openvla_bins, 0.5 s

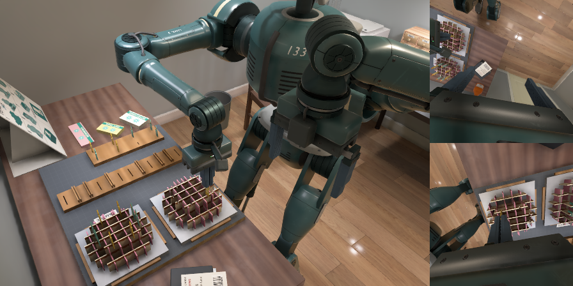R -19 95 869, -1 75 66, -82 37 -44, 2. L 144 41 559, 0 77 64, 69 47 -56, 110. Base. Camera 771, 0 -77 -64

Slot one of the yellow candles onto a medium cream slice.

128 135 133 128 128 128 1 128 128 128 128 128 128 255 128 128 128
